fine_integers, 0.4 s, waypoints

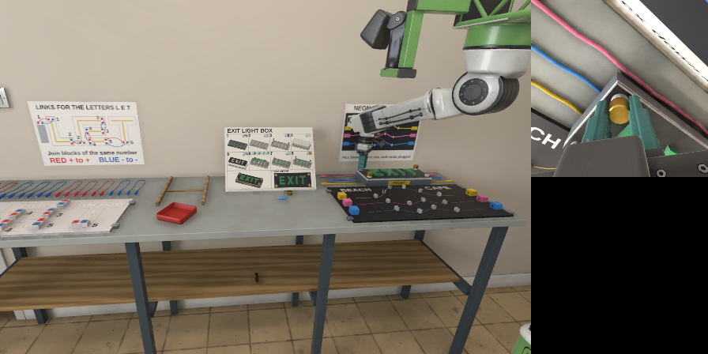R 960 -2 70, -1 0 -100, 76 -65 -1, 24. Base. Camera -380 633 537, 93 -10 -36, -10 -100 2
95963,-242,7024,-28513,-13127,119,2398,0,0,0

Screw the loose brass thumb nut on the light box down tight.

96086,-253,6982,-31401,850,-19,1939,-9,-6,1
